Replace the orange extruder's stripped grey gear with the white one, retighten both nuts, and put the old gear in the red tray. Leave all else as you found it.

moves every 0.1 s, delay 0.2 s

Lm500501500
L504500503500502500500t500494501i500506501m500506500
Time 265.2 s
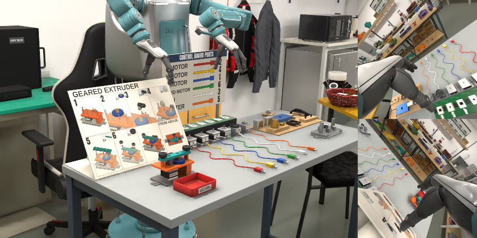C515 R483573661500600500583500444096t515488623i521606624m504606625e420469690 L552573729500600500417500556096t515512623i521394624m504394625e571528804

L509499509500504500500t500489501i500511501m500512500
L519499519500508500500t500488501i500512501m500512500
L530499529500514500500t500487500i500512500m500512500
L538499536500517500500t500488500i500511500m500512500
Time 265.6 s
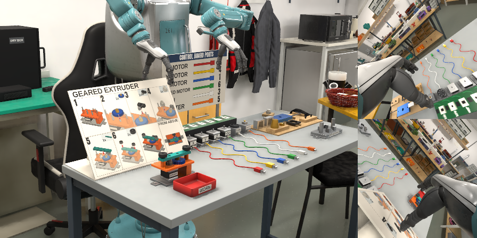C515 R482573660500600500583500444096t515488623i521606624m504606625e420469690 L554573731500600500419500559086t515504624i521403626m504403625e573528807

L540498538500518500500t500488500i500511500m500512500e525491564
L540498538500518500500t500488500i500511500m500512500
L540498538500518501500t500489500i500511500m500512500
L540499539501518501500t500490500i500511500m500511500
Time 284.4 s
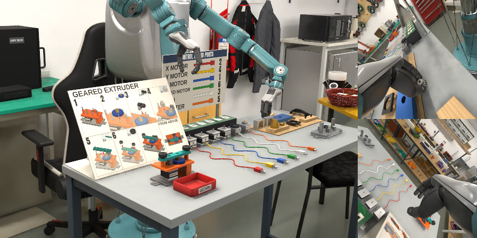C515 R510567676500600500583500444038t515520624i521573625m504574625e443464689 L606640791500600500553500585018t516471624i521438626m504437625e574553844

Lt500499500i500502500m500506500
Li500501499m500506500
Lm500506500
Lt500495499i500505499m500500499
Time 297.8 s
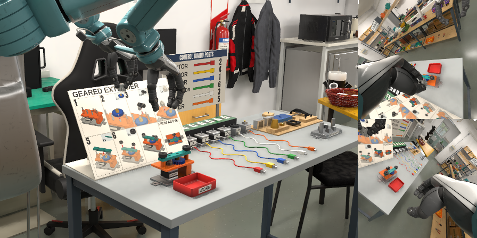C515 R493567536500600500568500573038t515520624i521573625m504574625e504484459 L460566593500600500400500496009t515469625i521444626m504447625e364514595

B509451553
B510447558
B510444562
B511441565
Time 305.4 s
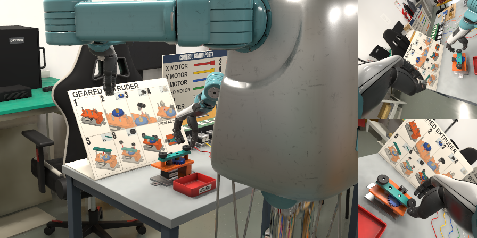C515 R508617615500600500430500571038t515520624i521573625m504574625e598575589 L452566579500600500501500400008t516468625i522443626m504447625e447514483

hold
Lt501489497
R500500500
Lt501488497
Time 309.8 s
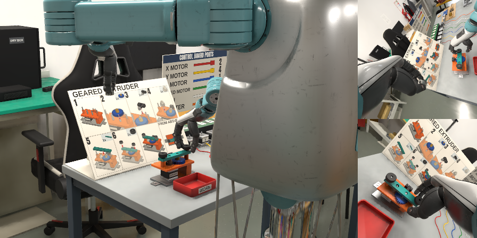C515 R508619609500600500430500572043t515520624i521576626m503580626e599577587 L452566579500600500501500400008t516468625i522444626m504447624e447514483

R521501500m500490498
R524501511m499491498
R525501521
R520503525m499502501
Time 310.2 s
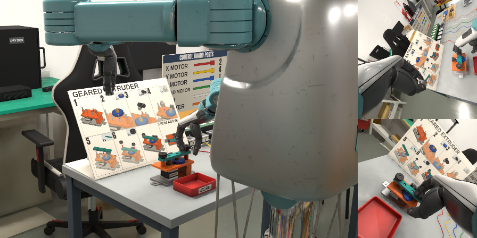C515 R511619603499600499429500570038t515520624i521573626m506573625e602578585 L452566579500600500501500400008t516468625i522444626m504447624e447514483

R511503525m499504501
R500502521i500508501m499505501
R490501513i500509501
R483500501i500506500m500503501
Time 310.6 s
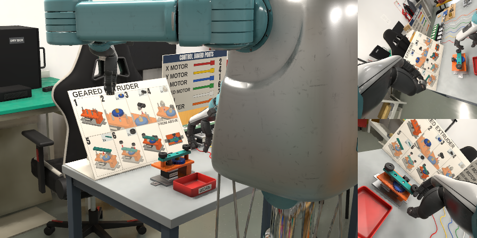C515 R519619612500600500430500571032t515520624i521567625m505568624e609576589 L452565579500600500501500400008t516468625i522444626m504447624e447514483

R479499492e480501499
R479499483
R482500479i501497500
R489500478i501496500
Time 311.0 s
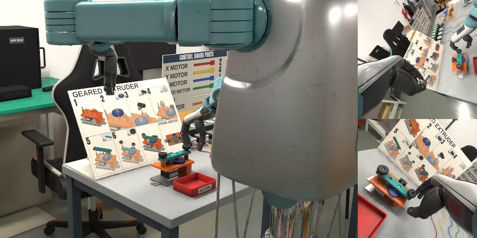C515 R513619614500600500430500572040t515520624i520578626m504573625e603576589 L452566579500600500501500400008t516468625i522444626m504447624e447514483

R498501478i500497500
R508501484i500498500m501492498
R516501493m500491498
R521501503i500499500m500491498
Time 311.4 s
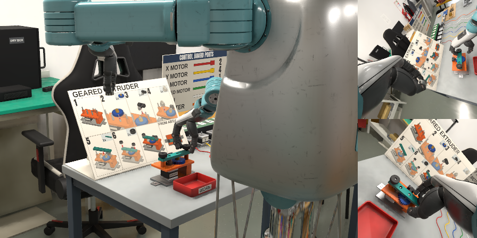C515 R508618606500600500430500571042t515520624i521575625m504579626e598578586 L452566579500600500501500400008t516468625i522444626m504447624e447514483

R525501513m499492498
R525503522m499496499
R519504525m499502501
R509503525m498503501
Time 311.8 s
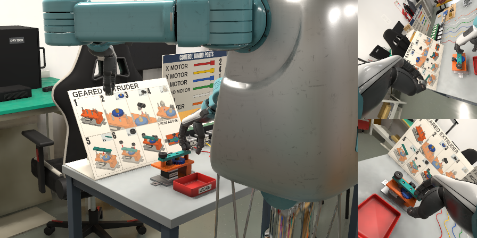C515 R514618605499600500429499571035t515520624i521573625m506566623e605578586 L452565578500600500501500400008t516468625i522444626m504447624e447514483

R499502519i500508501m499505501
R488501509i500508501m500505501
R484500501i500504500
R488500498m500501501
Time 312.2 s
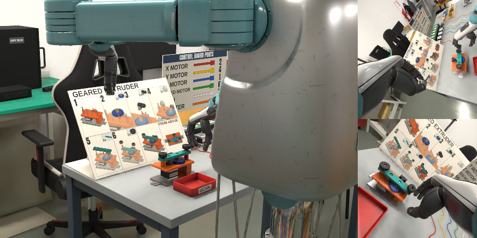C515 R518619614500600500430500571036t515520624i521572625m504570624e608576590 L452566579500600500501500400008t516468625i522444626m504447624e447514483

Ri501498500 Lt503491498
R500500499i501496500
Ri500495500
Ri500494500
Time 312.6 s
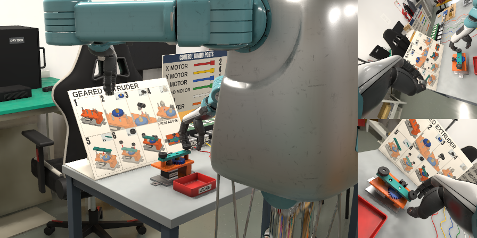C515 R513619615500600500430500571040t515520624i521578625m504573625e603576589 L452566579500600500501500400008t516468625i522444626m504447624e447514483

R496500495i500494500
R488500488i500493499
R485501482i500492499e486502494
R488501479i500492499e489503494
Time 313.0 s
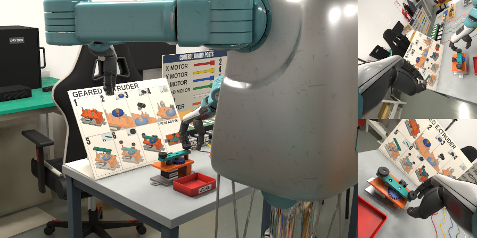C515 R513618614500600500430500572040t515520624i521578626m504573625e603576589 L452566579500600500501500400008t517469625i522444626m504447624e447514483

R496501479
R506501483i500502500m500493498 Lt502489497i498509497
R514501492i500503500m500493498
R519500502i500503500 Li499509497
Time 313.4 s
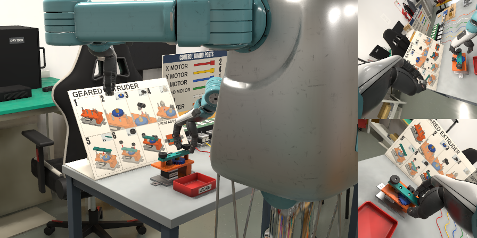C515 R508618606500600500430500571039t515520624i521570625m504578626e598577587 L452566579500600500501500400008t517469625i522444626m504447624e447514483

R523501511 Lt501489497
R525502520
R524503528
R514503526m497502501
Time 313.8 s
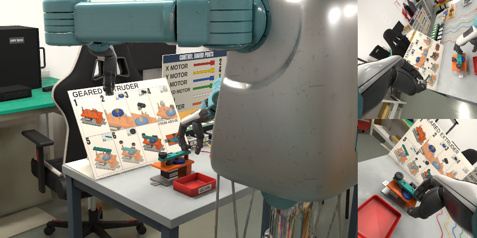C515 R512618604498600499428499570038t515520624i521573625m507574625e604578586 L452566578500600500501500400008t517468625i521443626m504447624e447514483

R501502521i500507501m499502501
R490501512i500506501m500503501
R483500501i500502500
R480499493i500499500
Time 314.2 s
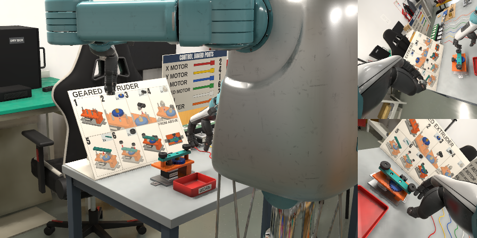C515 R519619614500600500430500571036t515520624i521572625m503571624e609576590 L453566579500600500501500400008t516468625i521443626m504447624e447514483

R476500486
R471500482
R481501491i500495500
R501501510i500499500
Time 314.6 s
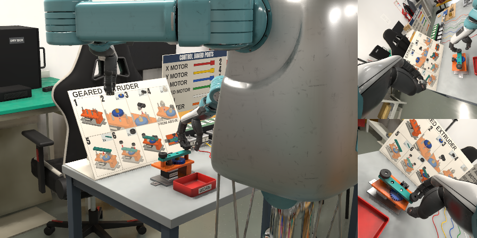C515 R510619613500600500430500572040t515520624i521576625m504574625e600576589 L452566579500600500501500400008t516468625i521443626m504447624e447514483

R512502519
R508501513i500501500
hold
hold
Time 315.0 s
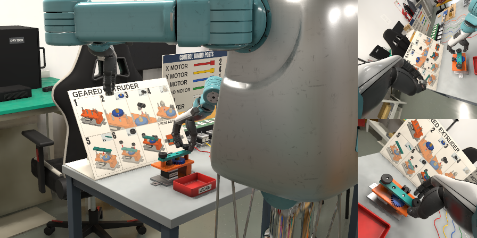C515 R508619614500600500430500571038t515520624i521572625m504574625e598576589 L452565579500600500501500400008t516468625i521443626m504447624e447514483

hold
R501500500
hold
hold
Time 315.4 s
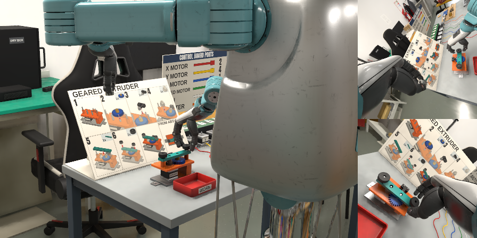C515 R508619615500600500430500571038t515520624i521573625m504574625e598576589 L452566579500600500501500400008t516468625i521443626m504447624e447514483

hold
Rt500504500i500495500m500495500
hold
Rt500504500i500495500m500495500
